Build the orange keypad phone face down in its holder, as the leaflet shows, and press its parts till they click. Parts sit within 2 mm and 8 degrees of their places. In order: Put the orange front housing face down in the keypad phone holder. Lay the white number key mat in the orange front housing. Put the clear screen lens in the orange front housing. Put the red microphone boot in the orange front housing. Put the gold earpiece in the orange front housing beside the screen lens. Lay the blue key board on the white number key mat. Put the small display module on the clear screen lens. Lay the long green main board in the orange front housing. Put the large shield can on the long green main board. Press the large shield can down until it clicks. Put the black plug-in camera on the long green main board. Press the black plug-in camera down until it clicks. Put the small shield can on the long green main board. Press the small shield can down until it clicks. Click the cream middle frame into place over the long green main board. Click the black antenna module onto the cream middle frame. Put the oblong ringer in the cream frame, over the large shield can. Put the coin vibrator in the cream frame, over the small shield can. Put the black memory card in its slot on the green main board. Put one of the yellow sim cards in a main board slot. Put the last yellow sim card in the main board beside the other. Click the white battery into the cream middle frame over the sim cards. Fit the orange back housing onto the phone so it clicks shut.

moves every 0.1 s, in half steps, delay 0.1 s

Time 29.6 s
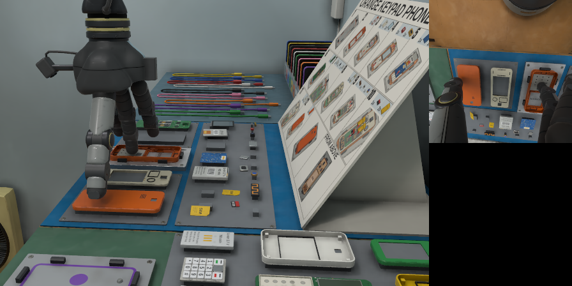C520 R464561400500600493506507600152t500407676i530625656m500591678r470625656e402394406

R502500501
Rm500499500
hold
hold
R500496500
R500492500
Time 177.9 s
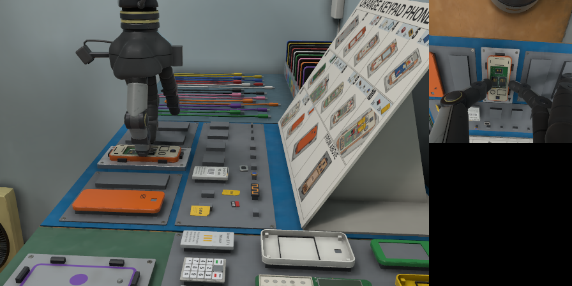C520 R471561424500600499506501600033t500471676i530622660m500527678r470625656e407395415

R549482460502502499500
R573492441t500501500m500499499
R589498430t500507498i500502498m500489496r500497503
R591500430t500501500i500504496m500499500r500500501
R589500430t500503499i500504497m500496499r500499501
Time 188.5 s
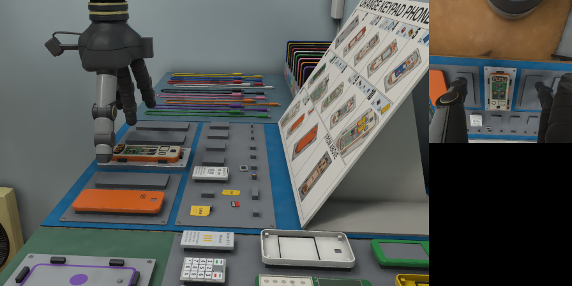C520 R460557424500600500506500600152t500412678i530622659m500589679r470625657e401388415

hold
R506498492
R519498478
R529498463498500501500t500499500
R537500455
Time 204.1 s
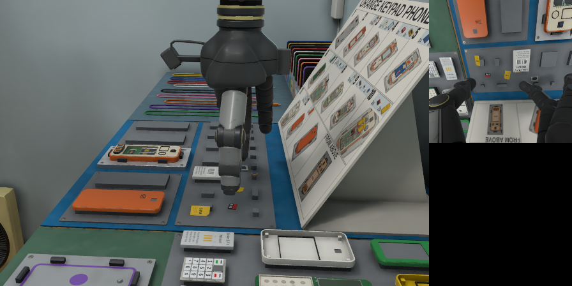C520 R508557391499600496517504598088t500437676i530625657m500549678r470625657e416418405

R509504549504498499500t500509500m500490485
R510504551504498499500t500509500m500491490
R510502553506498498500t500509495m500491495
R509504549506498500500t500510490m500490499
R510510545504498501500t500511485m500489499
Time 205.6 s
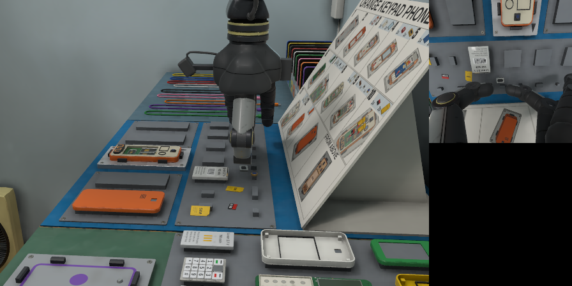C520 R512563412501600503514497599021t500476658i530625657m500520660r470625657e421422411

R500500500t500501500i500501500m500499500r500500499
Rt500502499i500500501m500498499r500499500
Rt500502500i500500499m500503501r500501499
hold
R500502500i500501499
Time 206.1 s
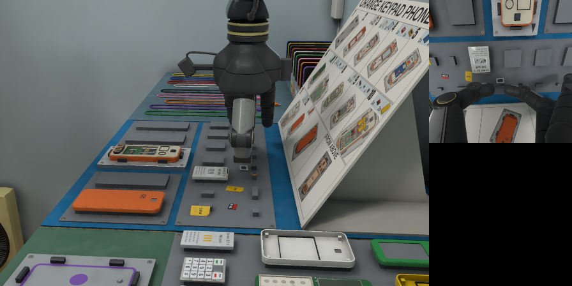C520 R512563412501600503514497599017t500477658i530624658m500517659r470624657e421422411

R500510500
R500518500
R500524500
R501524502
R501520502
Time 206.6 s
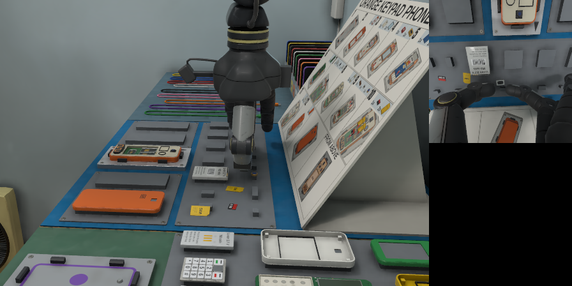C520 R512566412500600503514497599018t500478658i530625657m500519660r470625657e422424411

R500514500
hold
R500502500
hold
hold
Rt500504500m500496500
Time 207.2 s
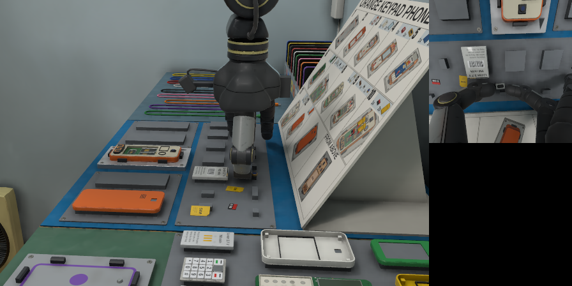C520 R512570412500600503514497599018t500478658i530625657m500519660r470625657e422426411

Rt500505500m500495500
Rt500501499i500499501m500498499r500499501
Rt500501499i500497503m500499499r500497503
Rt500502500i500501500m500499500r500500499
Rt500499500i500499501m500499500r500499501
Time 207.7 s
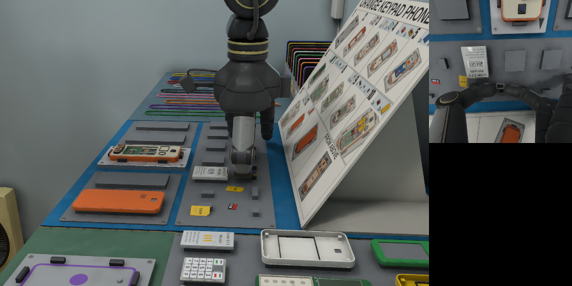C520 R512570412501600503514497599011t500481657i530623658m500516659r470624658e422426411

Rt500499500i500498502r500499501
Rt500500499m500498499
Rt500501500r500499500
hold
Rr500499501
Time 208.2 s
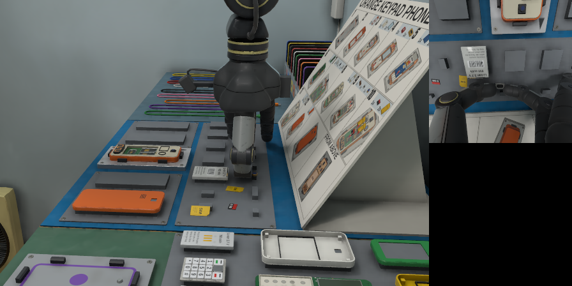C520 R512570412501600503514497599011t500481658i530621660m500515660r470620661e422426411

Ri500499500r500498502
hold
R498498501r500499501
R498496501i500498502r500499500
R500488500
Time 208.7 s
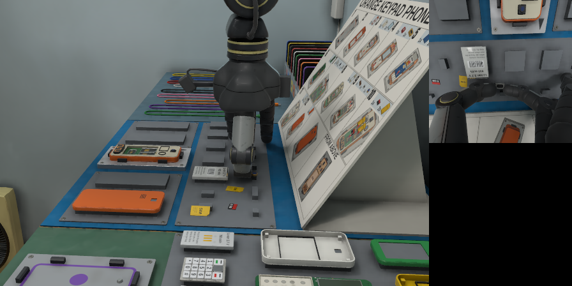C520 R512569412501600503514497599011t500481658i530620661m500515660r470619662e422426411

R500480500
R490470503499500498500
R475462509499500496500r500500501
R455464517498498494500
R434480524500494492500r500499501
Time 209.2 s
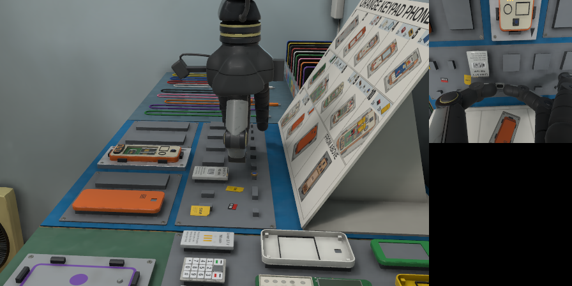C520 R508562414503600502514498599011t500481658i530618663m500515660r470619662e418416411

R423496529499494490500r500501499
R419500530499494488500r500502498
R418500533499494488500m500499500
R417500531499494488500
R426502526499494490500
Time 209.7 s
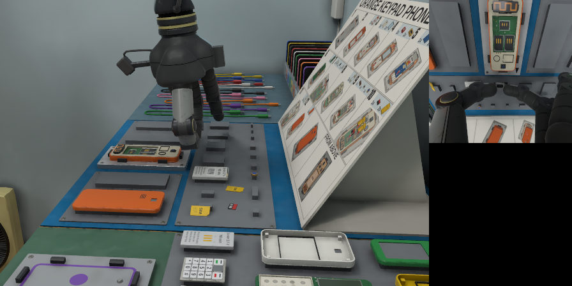C520 R489561421513599501509498600011t500481658i530618663m500515660r470616664e411402413

R442506522500496492500m500498500
R462512514
R483514507
R496514501m500498499
hold
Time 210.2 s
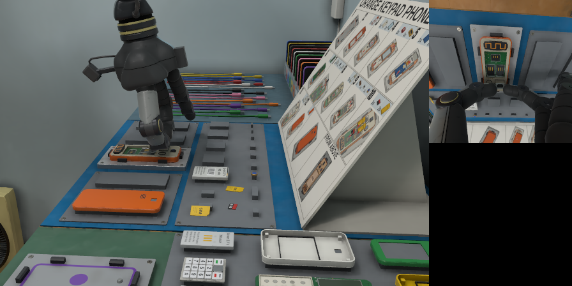C520 R479564425518598501506498600011t500481658i530618663m500515661r470616664e408395419

R499504498
hold
hold
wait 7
R502502499501500504500
R502502499500502506500
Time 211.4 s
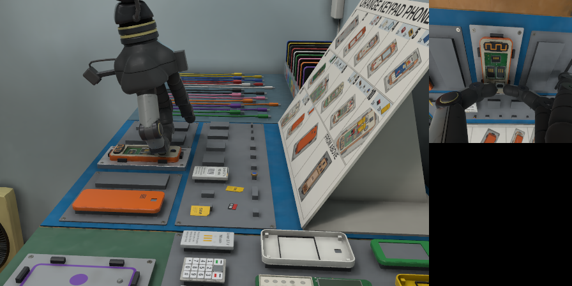C520 R479565425518598501506498600011t500481658i530618663m500515660r470616664e409396418

R502502499
R499502504501500502500
hold
R499500498
hold
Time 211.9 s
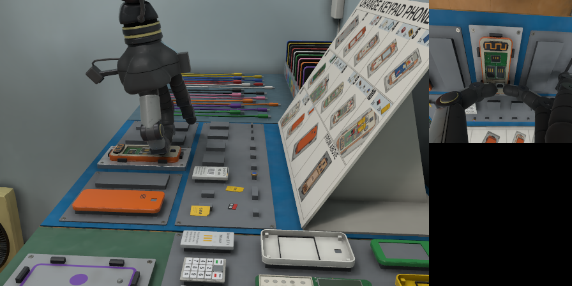C520 R479565425515599502507497600011t500481658i530618663m500515660r470616664e409397417

R500498500
R500496500
R499496498
R499498498
hold
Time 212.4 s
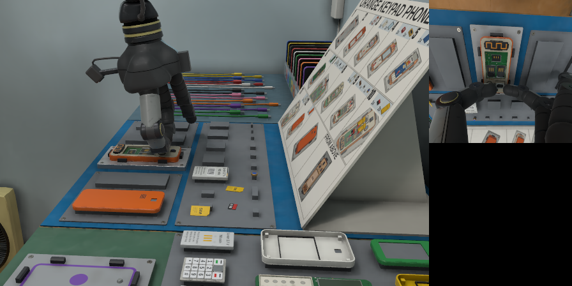C520 R479564424515599502507497600011t500481658i530618663m500515660r470616664e409396417

R501500502
hold
hold
hold
R500502500
R500504500
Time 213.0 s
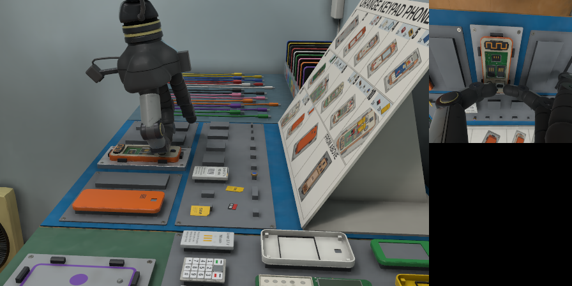C520 R479564424515599502507497600011t500481658i530618663m500515660r470616664e409397417

hold
hold
hold
R498500501499502498500
R496500501
R494500502499500498500
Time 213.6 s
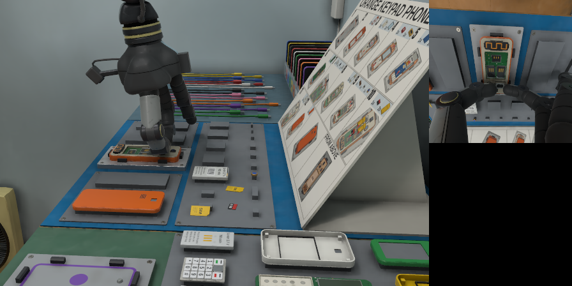C520 R479565424515599501508497600011t500481658i530618663m500515660r470616664e409397418

hold
hold
hold
Rm500499500r500502498
Rt500501500m500499500r500501500
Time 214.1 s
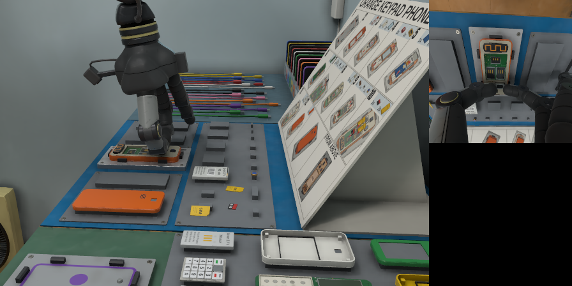C520 R478565425516599501507498600011t500481658i530618663m500515660r470616665e409396418

Rt500499500m500501500
Rr500501499
Rt500498500m500502500r500500501
Rt500499500i500503497m500503500r500504497
Ri500505496r500506495
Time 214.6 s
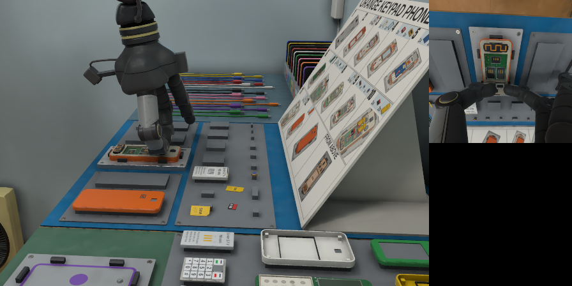C520 R478565425516599501508498600014t500480658i530618662m500517661r470616664e409396418

Ri500505495r500505495
Ri500504497r500505495
Rr500505496
R500498500i500504496r500505496
R500494500i500503497
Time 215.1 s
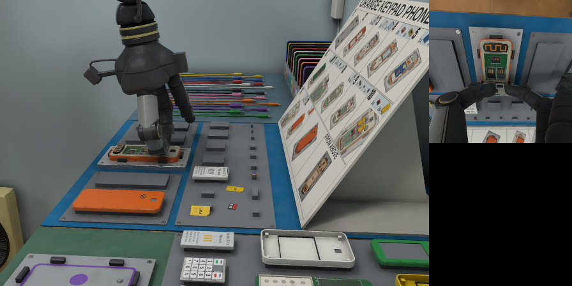C520 R478565425516599501508498600015t500480658i530622659m500518661r470621661e409396418

R500490500i500503497r500504496
R500484500i500504496
R500482500
R500480500r500501499
R500484500i500503497
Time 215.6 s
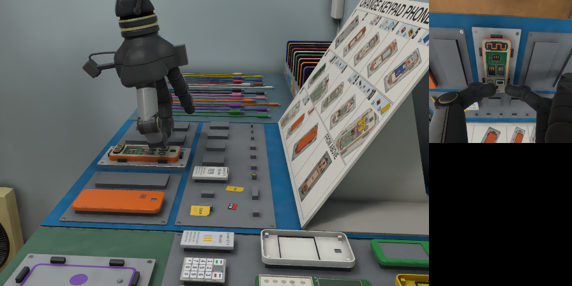C520 R478562424516599501508498600015t500480658i530622660m500518661r470624657e408394418

R500486500
R500492500
hold
Ri500503497
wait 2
R516500491501500502500i500505496m500499499
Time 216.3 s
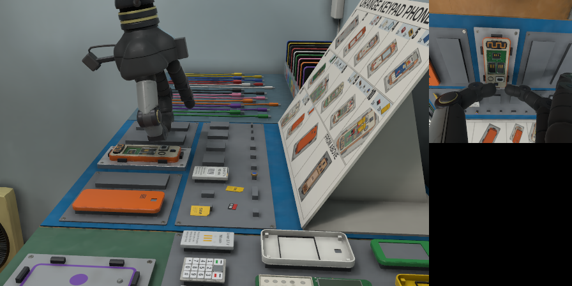C520 R478559425516599501507498600015t500480658i530620661m500518661r470625657e406392418

R538500479501500504500t500504498i500503497m500493497r500498502
R564502462500500506500t500501500i500504496m500498500r500500501
R582506453499500511500t500502499i500501499m500497499
R591506448499500511500t500507497i500496504m500490495r500496504
R593506447499500511500t500499500i500501499m500500501r500499500
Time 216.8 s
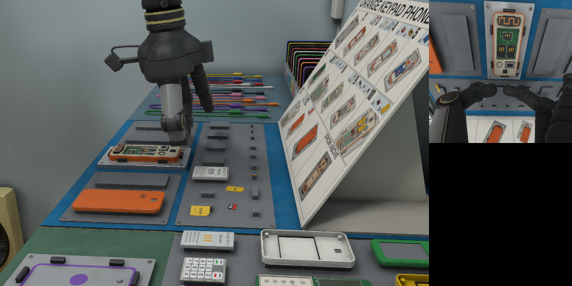C520 R492560417510600501507498600009t500482657i530624658m500514659r470624657e411404410

R593504445499500511500t500500501m500503502r500501499
R590504450499500511500r500503497
R569504463498500507500
R543502476499500502500
R523500487498500501500
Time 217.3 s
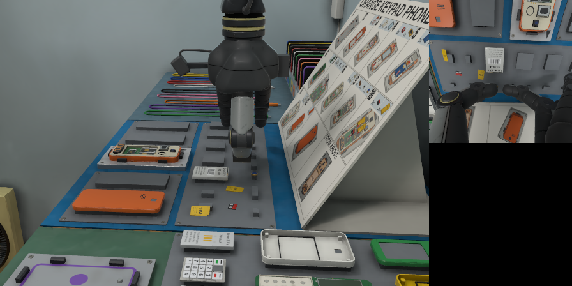C520 R513561405501600500507499600009t500483658i530624657m500515660r470624657e420423407

R514500492
R509500495
R503500497500500500500
hold
hold
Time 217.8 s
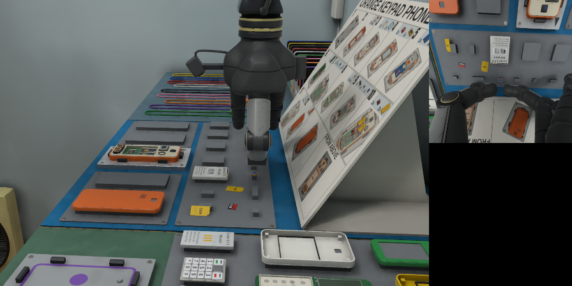C520 R516561403500600500507500600009t500483658i530625657m500515660r470624657e421425408

hold
hold
hold
R500510500
R501520502
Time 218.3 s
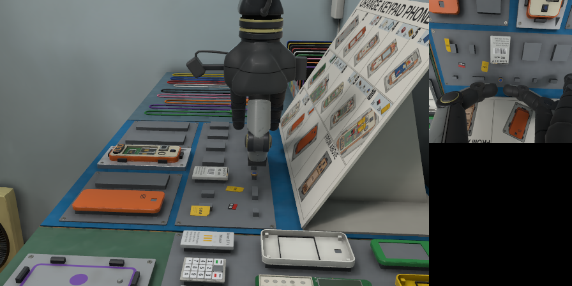C520 R516562403500600500507500600009t500483658i530625657m500515660r470624657e421426408

R501526502
R500522500
R500518500
R500514500500498500500
hold
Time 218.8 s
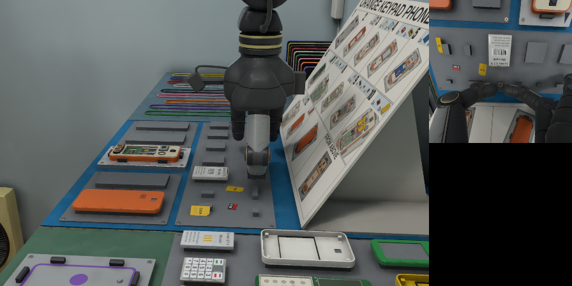C520 R516567403500600500507500600009t500483658i530625657m500515660r470624657e422430408

R500502500
hold
hold
Rt500504500m500497500
Rt500506500m500495500
hold
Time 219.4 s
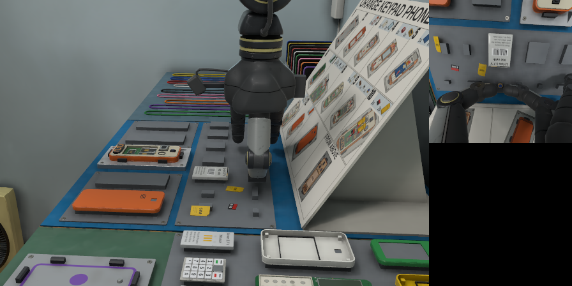C520 R516568403500600500506500600006t500484658i530625657m500514660r470624657e422430408

Rt500504500m500495500
Rt500500499i500499501m500498499r500499501
Rt500499499i500497503m500498498r500497503
Ri500495504r500495504
Ri500495504r500495504
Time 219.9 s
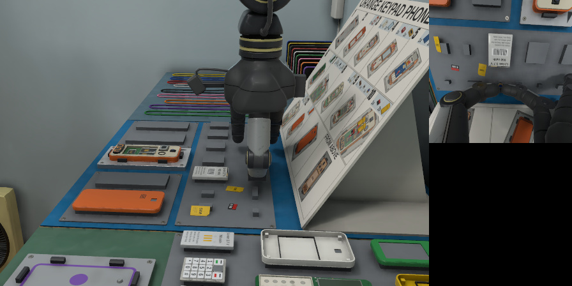C520 R516568403500600500506500600003t500486658i530624658m500512661r470624658e422430408

hold
Rt500502500i500498501
Ri500499501m500499500r500499501
R498498501
R498494501t500501499
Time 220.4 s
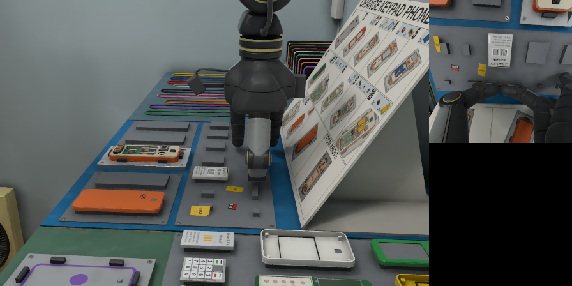C520 R516568403500600500506500600003t500485658i530618662m500512660r470619662e422430408

R500488500i500499501
R500482500
R487478506
R463478516
R438482525
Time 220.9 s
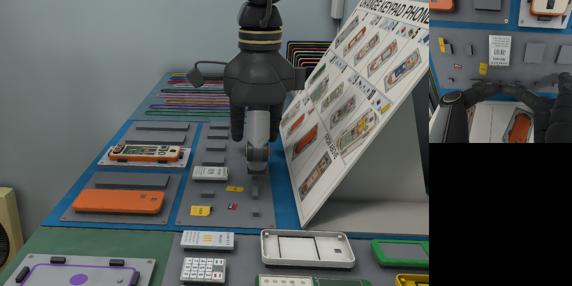C520 R514564404500600500506500600003t500486658i530618663m500512660r470618662e420424408

R424490531
R416498535
R414500536
R417498537
R416498535
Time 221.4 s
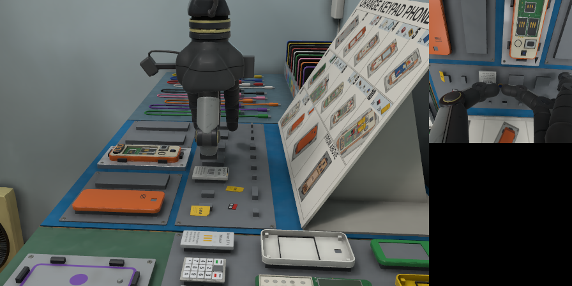C520 R494562412501600500507500600003t500486658i530618663m500512660r470618662e413407410

R424500533
R438504525
R461506517
R482510509
R493512504
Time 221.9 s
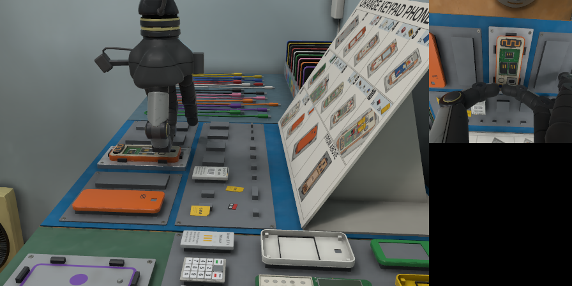C520 R479563419501600500507500600003t500486658i530618663m500512660r470618662e410400413

R498510501
hold
hold
hold
hold
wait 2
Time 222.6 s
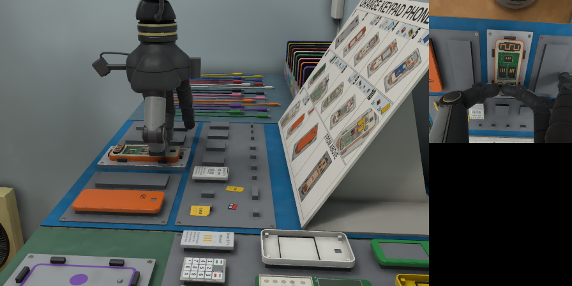C520 R478564419500600500507500600003t500486658i530618663m500512660r470618662e410401413

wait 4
R499500498
hold
hold
hold
R501502502
hold
hold
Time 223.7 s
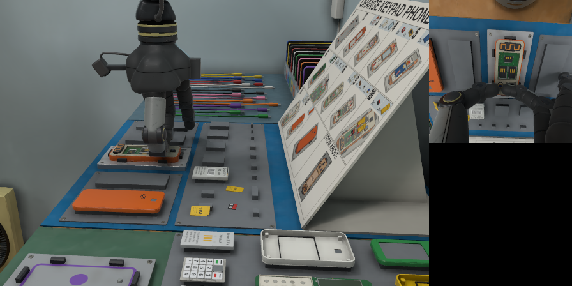C520 R478565419500600500507500600003t500486658i530618663m500512660r470618662e411402413

hold
R499498498
R499498496
R498498499
R499498502
R501500504
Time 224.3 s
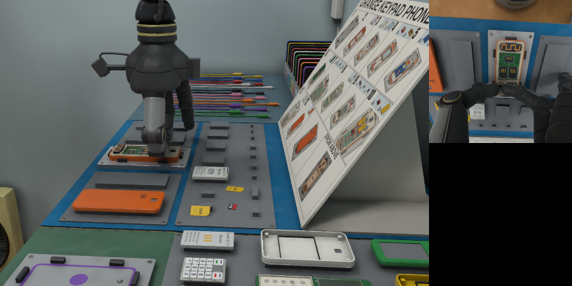C520 R478565419500600500507500600003t500486658i530618663m500512660r470618662e410401412

R501502502
hold
hold
R500500500
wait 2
R499498498
hold
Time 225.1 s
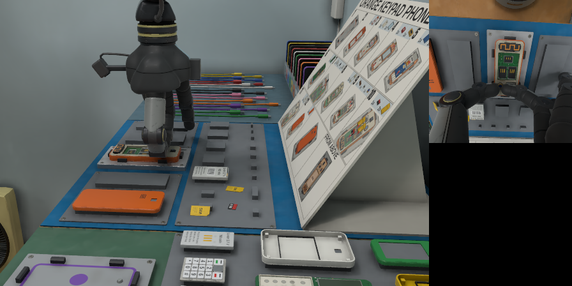C520 R478565419500600500507500600003t500486658i530618663m500512660r470618662e410401413

R499498498
R501498502
R501500502
R501502502
hold
